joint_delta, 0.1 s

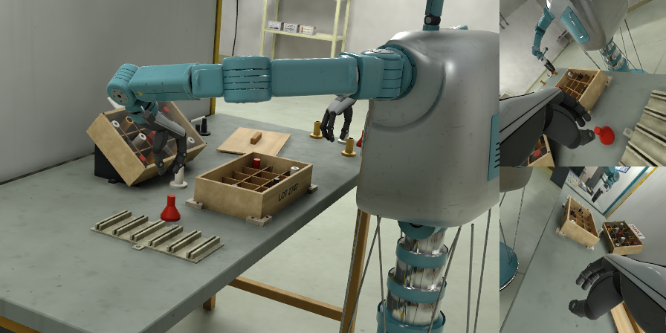R joints 105 68 -119 114 106 -38 -37, 419 -242 93, -1 -2 -100, 34 94 -3, 30, tips 15 24 124, 24 69 125, 7 70 125. L joints 96 68 -102 61 131 -91 -110, 439 470 133, 0 0 -100, 17 99 0, 15, tips 15 -31 125, 23 -62 125, 7 -62 125. Torso joints 310. Base. Camera -604 1565 628, 57 -76 -30, -78 -61 8

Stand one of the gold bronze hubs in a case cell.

R501539503431590450359501t500500500i500500500m500500500 L501500500500500500500501t500500500i500500499m500500500 B500500500
